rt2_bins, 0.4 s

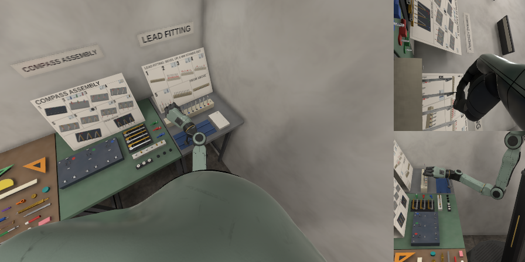R 624 289 920, 90 38 -22, -20 79 58, 0, tips 21 50 129, 25 62 130, 9 53 81, -14 50 72. Base. Head 14 56. Camera 99 18 1531, 54 14 -83, 25 -97 0

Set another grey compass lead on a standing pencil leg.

0 127 129 128 128 128 128 254 128 128 128 128 128 128 128 128 128 128 128 128 128 128 128 128 128
